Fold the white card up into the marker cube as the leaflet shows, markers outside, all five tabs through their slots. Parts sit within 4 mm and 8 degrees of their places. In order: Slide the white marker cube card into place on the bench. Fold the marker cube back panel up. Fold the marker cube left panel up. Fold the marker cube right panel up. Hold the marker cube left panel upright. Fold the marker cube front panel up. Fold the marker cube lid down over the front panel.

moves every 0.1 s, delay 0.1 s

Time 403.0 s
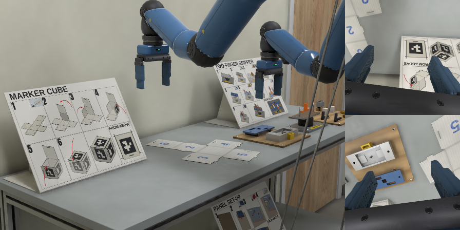C512 R589579702500600500425500434094e620544632 L486561647500600500425500434094e524526580

hold
B501496502
B503487508
B505474516
B507462522
L504500505 B509452528
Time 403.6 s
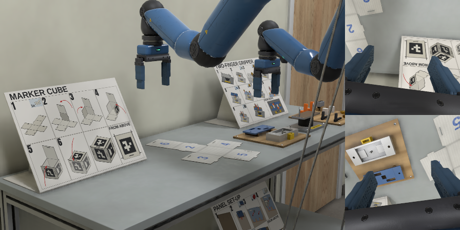C512 R587578706500600501427501431094e621544637 L487561648501600501427501431094e526526583

B511446532
B512443533
B512444533
B512448532
B510455528
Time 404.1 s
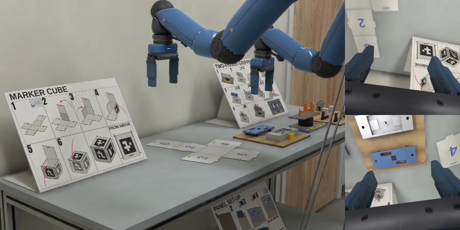C512 R586579729500600500436500423094e627544662 L494561659500600500436500423094e540526597

B508464522
B505476515
B502488507
hold
hold
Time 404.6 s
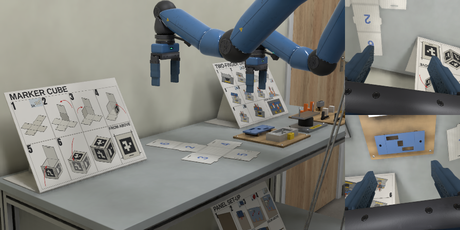C512 R584579740500600500441500419094e629544678 L495561664500600500441500419094e546526606

hold
hold
R501501502
hold
hold
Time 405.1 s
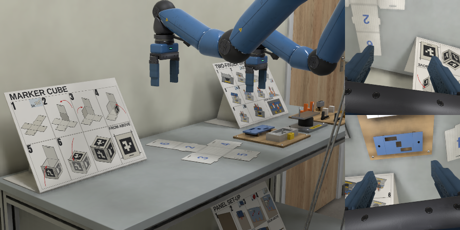C512 R583579739500600500441500419094e629544677 L495561663500600500441500419094e546526606

hold
hold
R489505492500495500495 L510510503501499501500
R478512486500489500488 L522522509502499503496
R471517482500484500500 L530530512502498504500
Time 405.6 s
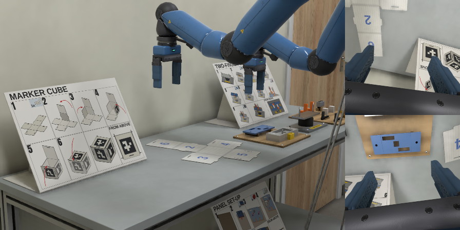C512 R578581735500600500448500415094e628544676 L500566665498600501442500419094e550529605

R468519480500482500481 L533533514503498505494
R466519479500482500500 L534536513503498505500
R466519478500482501486 L533537513504497505497
R465519477500482501500 L532537513504497505500
R465518477500482500493 L532538513504498505497
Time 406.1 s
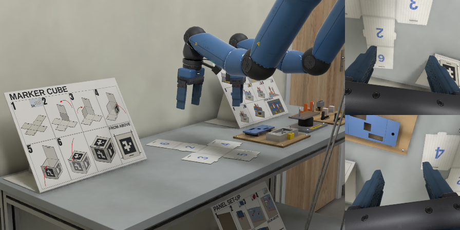C512 R562591725500600500477500403068e622543673 L516584672489599506446499416085e562537602

R466518478500482500500 L531539513504498506500
R466520479500482501493 L529539513504497507496
R465520479500482501500 L527540513505496507500
R467518479500482501496 L524540512506496507500
R473515482500485501500 L518535509505497506500
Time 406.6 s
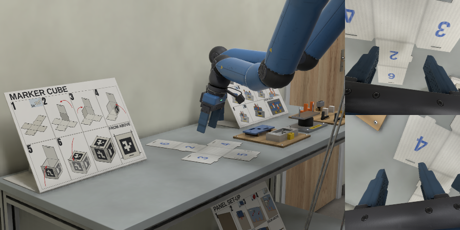C512 R541603711500600500515500401050e609538671 L533608680475596513451499413078e575543598

R479511486500489500500 L512526507504498505500
R489505493 L506513504
R497501498500499501500 L502504501501500501497
L500500500501500501497
L501499500500500500497
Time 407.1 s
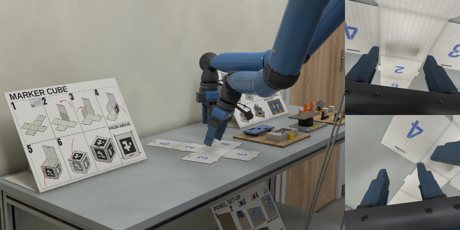C512 R535607707500600500525500403050e605535670 L537616682470594516453500412078e577543598

hold
hold
hold
hold
R499501498500495500500 L500508501
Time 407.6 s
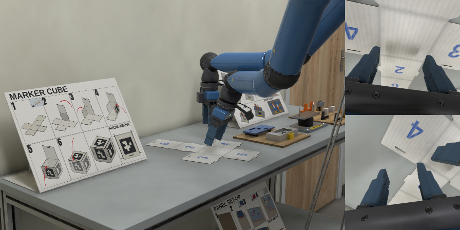C512 R535607708500600500525500403050e605535670 L537616682470594516453500412075e578543598

R499503495500489500500 L500517501
R499505492500486500500 L500518501
R499507490500484500500 L500515499
R498508490500483500500 L503508494
R497509490500483500500 L507505487
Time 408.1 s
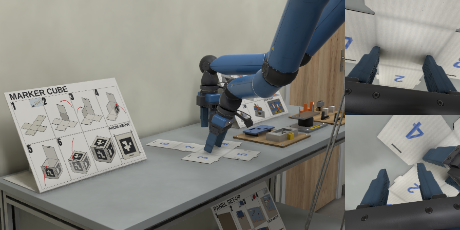C512 R535610703500600500550500414050e605535669 L537622683469594517453500412075e577542600

R497509490500483500500 L513506478
R497509490500483500500 L517506471
R498510489500483500500 L519506467
R497510489500483500500 L518506468
R497511489500483500500 L514508473
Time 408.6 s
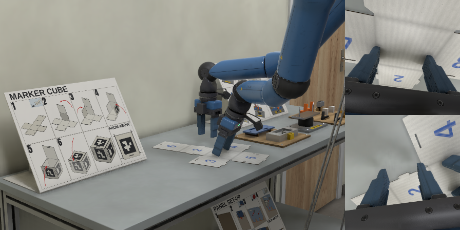C512 R533615698500600500574500432050e604535667 L544622671469594517453500412075e582548588

R497512490500484500500 L511510480
R497511492500487500500 L507511487
R497508494500490500500
hold
R500501499500499500500
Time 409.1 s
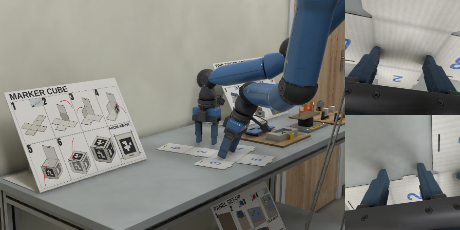C512 R532620693500600500588500453050e601534665 L547622666469593517453500412075e584551580

hold
hold
R500508498500502500500
R500514495500503500500
R498509494500502500500
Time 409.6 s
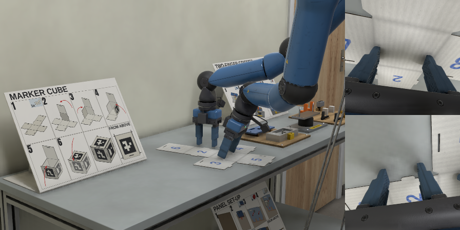C512 R533624692500600500587500451050e601534665 L547622666468593517453500412075e584551580

R496502494
R497498496
R498496497
R498496498498497501500
R498498498495494503500
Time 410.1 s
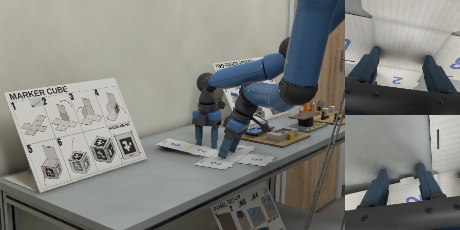C512 R532623691500600500588500452050e601534664 L547622666469593517454500411075e585551580

R498499499490496505500
R497499499485499507500
R497497499483501509500 L502510495499501499500
R498494498484502509500
R500492497485502508500
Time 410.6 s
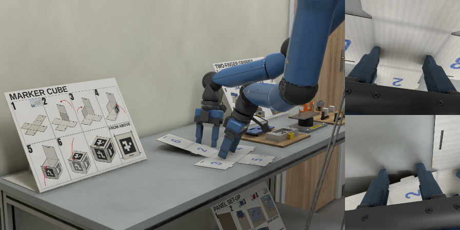C512 R531621690487596475589500454050e604535670 L547622666468593517454500411075e585551580

R501490496484502509491
R502487496484501509500
R504484496484500508480
R506483494485500508500
R508483493486500508472
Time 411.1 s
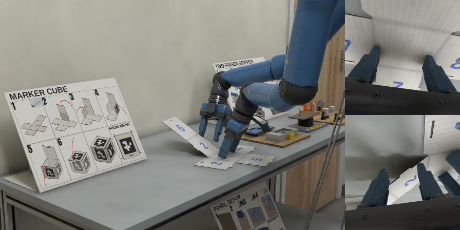C512 R533613688471581448588500452039e611537675 L547622666468593517454500411075e585551580

R512487489488500506500
R514490487491499504491
R515493487 L501510496
R514497487498500500484
R511500489
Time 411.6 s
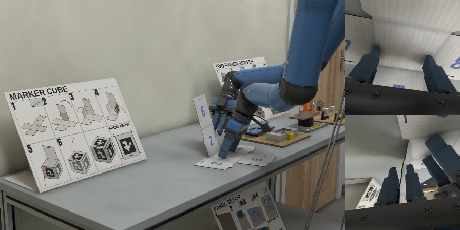C512 R540608682466571438588500452009e619542672 L547622666468593517454500411075e585551580

R506502492500500500500
hold
R498504497
hold
hold
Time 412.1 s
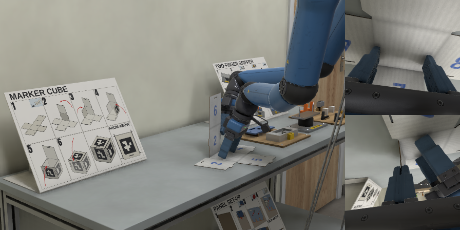C512 R543607680466571438588500452001e623545669 L547622666468593517454500411075e585551580

R499502499500498500500 L501501495
R500501500500497500500 L500491491500501498486
R499500501 L497479482505500494500
R500500501 L497472472510500490476
R501500501499500501500 L495475467512500489500
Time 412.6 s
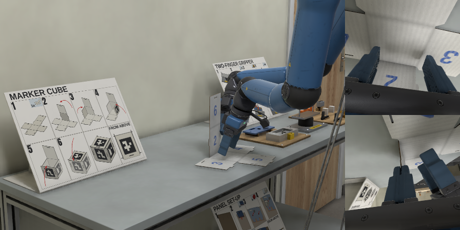C512 R543607681468570437589500455001e622545669 L547616660475594521454507412075e585552574

R502500502497500502500 L492479467513501488472
R501500503496500503500 L489484469513501488500
R501501504495500503500 L486489471512501489497
R501501504495500503500 L484494472512501489500
R501501503496500502500 L483498474513502489497
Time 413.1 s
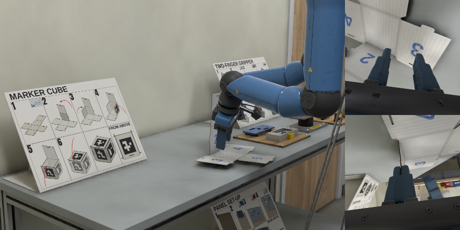C512 R544607682465563431589500455001e621543673 L540607641498589546458541419040e594554553

R501500502498500501500 L485504477513502489500
L488510481513501490500
L492517488512501492500
L495522494509501494500
L499520500505500496500
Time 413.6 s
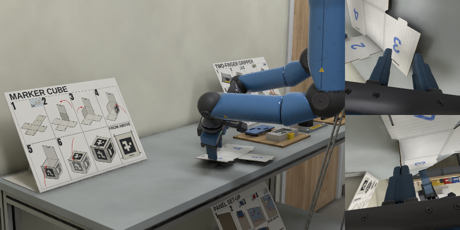C512 R544607682464562430589500455001e621542674 L534613632514574566465566433037e595554555

L502516503
L504509507
R500500499 L506500510
R500500498502500500500 L505491508499500501500
R499500498503500499500 L503484505498500502495
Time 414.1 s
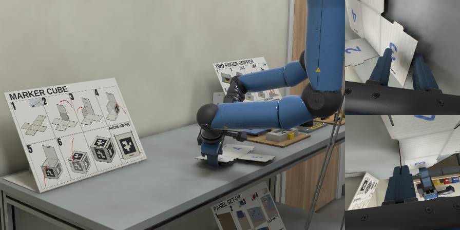C512 R544607682464563431589501455001e621543673 L536616636514573566466567434037e594554555

R498500497504500498500 L503482505496500503500
R498500496506500497500 L504484507493500503491
R498500497506500497500 L505487510489500505500
R499500497504500498500 L507489513487500507487
R499500498502500499500 L508489516486500507500
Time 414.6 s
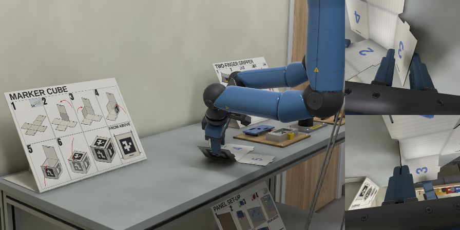C512 R543607681468571437589501455001e622544669 L539608640507584553461551424025e593554554

L509489518485500508495
L509493518484500508500
L508496516484500508496
L507498513485500508500
L506500511485500507484
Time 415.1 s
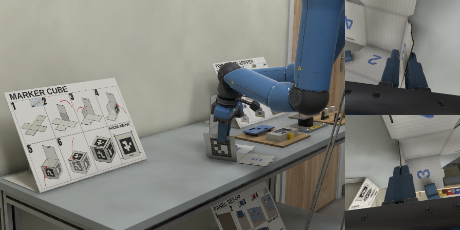C512 R543607681468571437589500455001e622544669 L543604649493596526456520412016e586554564

L505501509485501507500
L504500508486501507500
R500501500500500499500 L503500505491500504500
R499501500500500498500
hold
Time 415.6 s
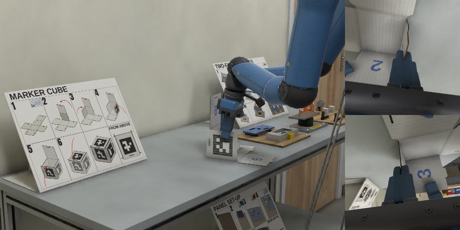C512 R543607681469571437589499455001e622544670 L545604653483598505456497410001e584552575

hold
R499500499500500500515
hold
hold
hold
hold
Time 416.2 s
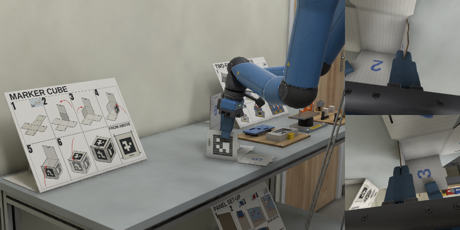C512 R543607681469571437589499455001e622544670 L545604653484598506456498410001e583552575

R499500500 L500501500500501500500
R504500508501500499500
R512499520502500499500
R521499529504499499496 L499500500498500498500
R528501532506499498500 L497498501497500495500
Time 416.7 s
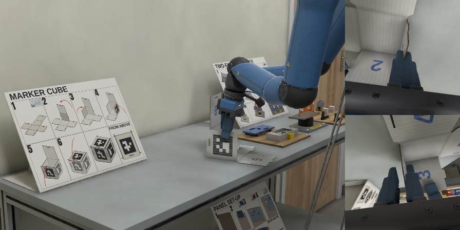C512 R546607686470573439589499455016e623544672 L545604653484599507455499411001e583552575

R533503530506499497492 L495496502496500493500
R537504525507499497500 L493495503495500491500
R538510518508499496484 L492495503494500490500
R537519510508500495500 L493496503495500491500
R531525503507500496500 L496498502496500494500
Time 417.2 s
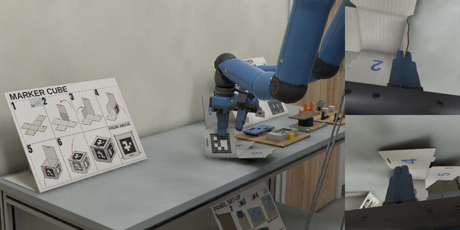C512 R566611700475582449590500456000e632547670 L542602654500600499455499411001e576549584

R521527496506500497500 L498499500
R510521489504500498500
R499510481 L501501499500500502500
R493499479 L503502498502500505500
R490488484 L506504496504500509500
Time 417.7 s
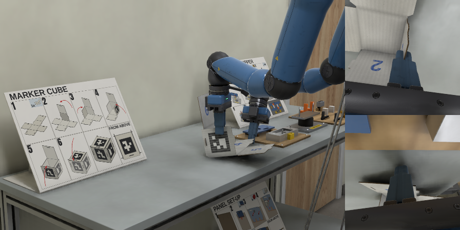C512 R572621695478587455590500456000e637550663 L541602654501600498454498411001e577549584

R488483484 L510506497505500511500
R488482481 L510507497506500511500
R488482479 L507506497505500508500
R487484479
R486487482
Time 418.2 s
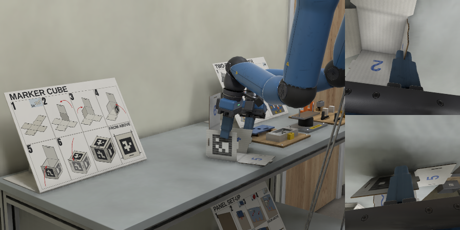C512 R566612685478587455590500456000e638551658 L545604652483598507455499411001e584552574

R488491486
R490495489
R493496490
R496496490 L501500500
R497497491
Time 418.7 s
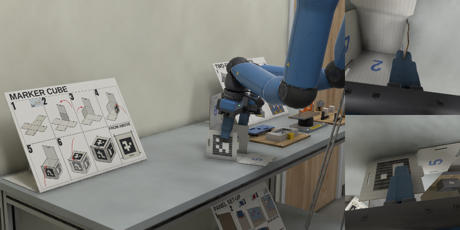C512 R561608678478587455590500456000e638552656 L545604653484599507455499411001e583552574

R497498494
R498499497
hold
hold
R511503504 L500500501500500501500
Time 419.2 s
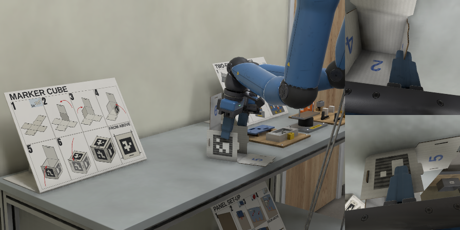C512 R560607676478587455590500456000e638552656 L545604652484599506455498411001e584552574

R524507507500501500500
R535510503 L499499501498500498500
R542513494500501500500 L497498502497500495500
R542517485 L496497503496500494500
R536520479 L495497502496500494500
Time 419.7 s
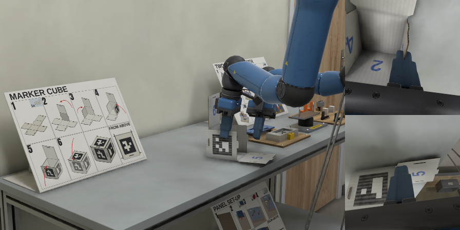C512 R577612676477587456589500455000e647554650 L544604653489599504454499411001e582551576

R525521479 L496498501497500495500
R514519481 L497499501498500497500
R503510483501500502500
R495501485502500504500 L501501499500500501500
R494498487504500508500 L504502498502500505500
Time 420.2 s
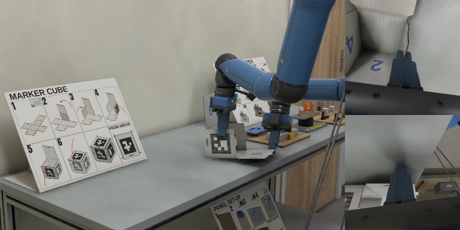C512 R585621664475587457589503455000e660554639 L543603654494600501454499411001e579550581

R495495490506500512500 L506504497503499507500
R491487493507500514500 L507505498503498506500
R484478496507500515500 L506504499503498505500
R475473501506500514500 L504504500502498503500
R470474504506499513500
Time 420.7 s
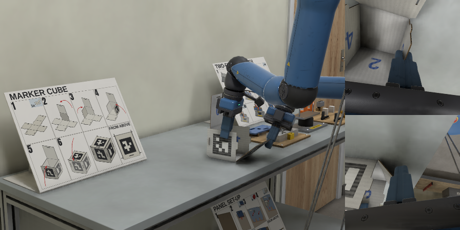C512 R581614662456584467586528456000e668552633 L545604652483598506453498412004e583552575

R472480505506499513500
R477487503505500512500
R482493503503500508500
R487495504
R489496505
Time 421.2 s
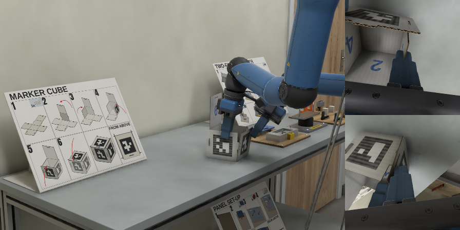C512 R569606664442577474579546460000e668552634 L545604652484598507454498411001e584552574

R491498505
R494499504
hold
hold
hold
R504485502501500501500 L502501500499502500519
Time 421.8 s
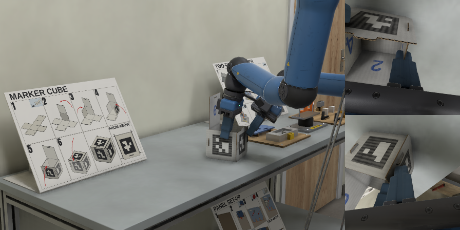C512 R566605666442577473579546460000e666553636 L545604653483598506456498410001e583552575

R510469503502500502500
R510457504504501505500
R506452505505502507500
R497450508508502510500 L500499499500500500500
R487450510510502512500 L500497499
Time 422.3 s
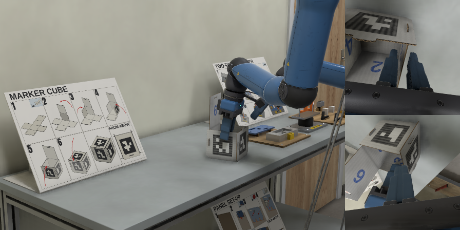C512 R569585668435573480574555462000e671551631 L545605653483598506455498411020e584552575

R475455510510502512500 L500490498
R464462510509502511500 L500482495501500500509
R456473507507501509500 L498475486503500501500
R452484505505501507500 L496471475505500501521
R451496503503501506500 L495475467506499502500
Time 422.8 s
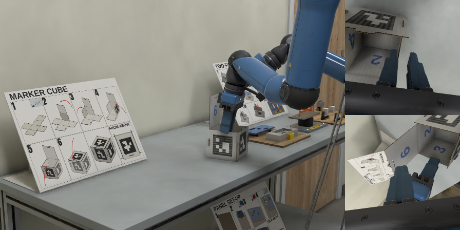C512 R554566673422562492561573470000e665553637 L545597649483598508455500411020e585553571

R453506502502501505500 L494481462507499502530
R464515501502500503500 L493487459508499502500
R478519500 L493491460508499502507
R499513497502501503500 L495494467506500502500
R516505492502501505500 L496496476504500502500
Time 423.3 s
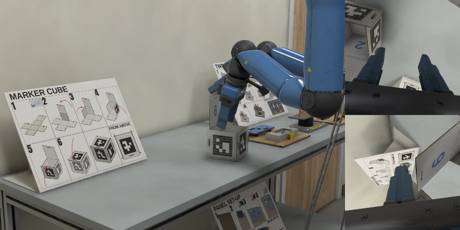C512 R531570673417556495555579473000e654554644 L541587627479595523456512411060e597553548

R524505489501500504500 L498498487502499501500
R525508489 L500499496
R524513488 L500500500500500500500
R523518489500500499500
R521522490
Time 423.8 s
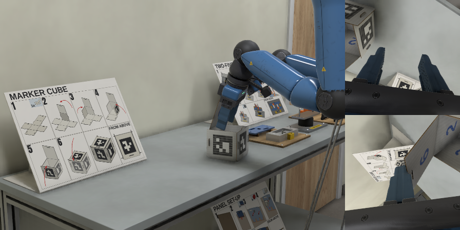C512 R543573667414552497551582474000e666553639 L541586622478594526456514411060e599553545

R519523490
R517524491
R514524493
R510523495
R507521497
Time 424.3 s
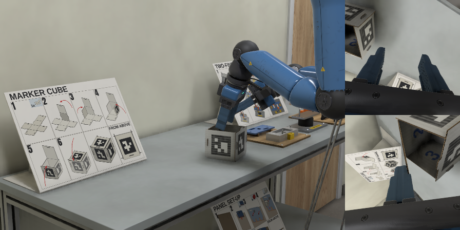C512 R553587663415552497551582474000e678550635 L541586622478594526456514411060e599553545

R504518498
R502515499
R501512499
R500509500
R500505500
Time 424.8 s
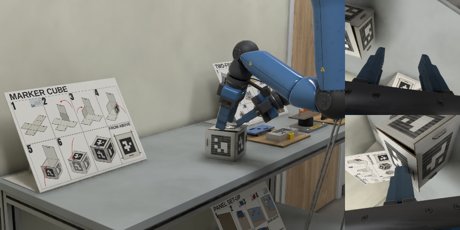C512 R555596662415552497551582474000e678550635 L540586622478594526456514411060e599553545

hold
hold
R501502500500500499500
L500500500
R502496503500500499514
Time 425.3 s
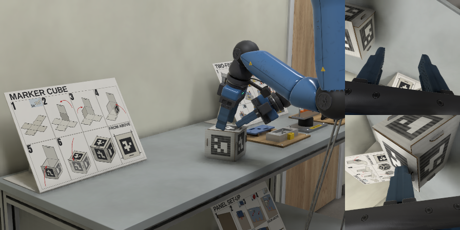C512 R555596662415552497551582475000e678550635 L540586622478594526456514411060e599553545

R504486508499500498500
R506477517498499496534
R511476529496499494500
R514479538495498492530
R516484542494498491500
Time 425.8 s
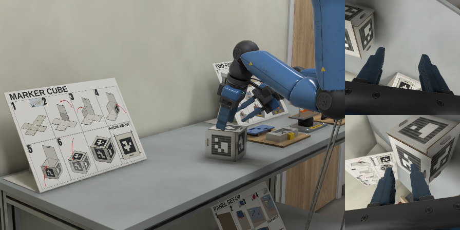C512 R558588669418557494556578472034e675551632 L541586622478594526456514411060e599553545

R514490539494498491512
R511494531496498493500
R508496521498499495500
R504498509
hold
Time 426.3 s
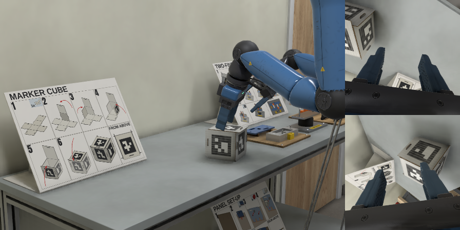C512 R565582688427567486567567468060e661553637 L540586622478594526456514411060e599553545

hold
hold
hold
hold
hold
